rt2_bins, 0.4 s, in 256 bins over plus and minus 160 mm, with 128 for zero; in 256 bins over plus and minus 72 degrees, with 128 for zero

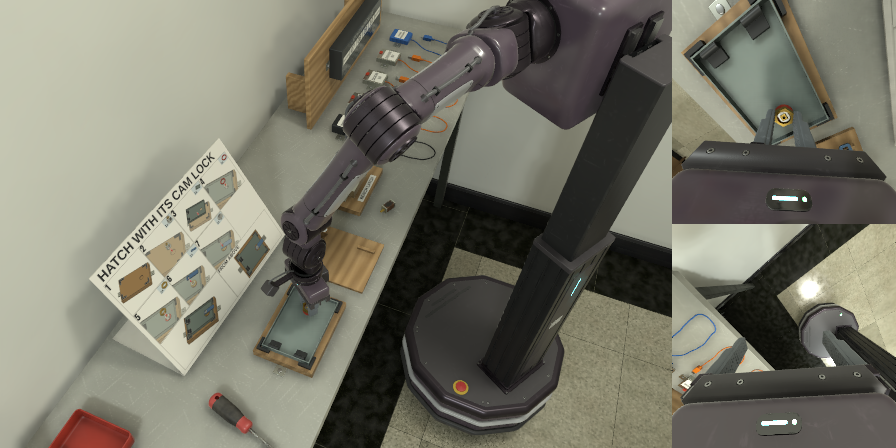R 375 -398 1038, 0 0 -100, -100 0 0, 110. L 119 607 904, -1 -1 -100, 100 -9 -1, 25. Base. Camera -464 972 2025, 51 -38 -78, -60 -80 1

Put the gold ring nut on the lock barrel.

0 128 128 128 128 128 128 0 128 129 127 128 127 88 208 128 128 128
